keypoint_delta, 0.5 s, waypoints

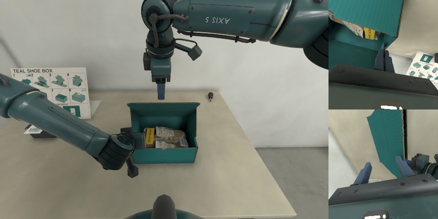R -10 215 381, -1 96 27, 2 27 -96, 66. L -118 406 339, -3 64 77, -100 4 -7, 2. Base. Head 0 39. Camera 560, 0 63 78, 100 0 0

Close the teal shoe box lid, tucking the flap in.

R503590473497499501499499501 L501500501502501500493502500 B500500500
